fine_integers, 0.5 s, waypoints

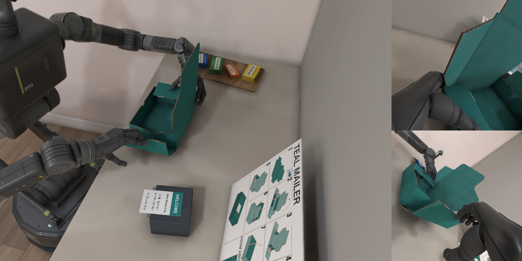R 545 -88 931, 43 41 -80, 18 83 52, 66, tips 15 6 125, 21 87 125, 4 87 125, -12 88 121, -27 90 109. L 524 296 866, -3 -89 -46, -100 -1 9, 96, tips 31 12 122, 21 -97 126, 4 -106 125, -12 -107 121, -28 -104 102. Base. Camera 978 -587 1674, -29 64 -71, 89 45 4
54476,-8785,93082,4146,26359,6985,6587,1520,627,12467,2126,8712,12519,447,8718,12524,-1229,8803,12119,-2746,8985,10900,52449,29641,86579,15825,-14795,8764,9600,3053,1168,12200,2085,-9725,12606,450,-10606,12516,-1247,-10704,12144,-2782,-10401,10241,0,0,0

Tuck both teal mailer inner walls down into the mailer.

58367,-9543,88701,193,24365,6305,6627,1526,637,12470,2083,8749,12488,450,8735,12527,-1226,8807,12115,-2722,8943,10848,52323,29678,85835,15809,-15057,8817,8337,1362,746,12237,1952,-9048,12705,391,-10617,12552,-1250,-10704,12205,-2784,-10448,10212,1,4,3
